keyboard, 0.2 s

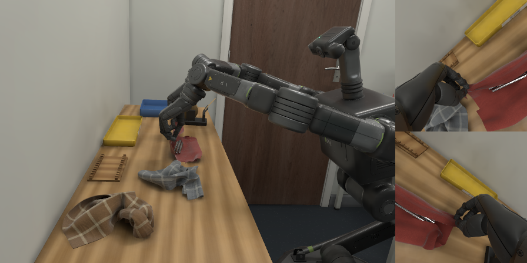R -55 345 1189, 9 100 0, -100 9 2, 0, tips 18 47 122, 26 55 125, 4 48 122, -10 43 56, -22 42 51. L -61 349 972, 9 100 0, 100 -9 -1, 0, tips 18 -45 122, 27 -54 126, 5 -44 121, -10 -43 56, -22 -42 51. Base. Camera 1231, 2 32 95, 100 -6 0

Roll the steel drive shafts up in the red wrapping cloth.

R> a15 f1 w1 q1 l1 L> a9 s1 q1 l2
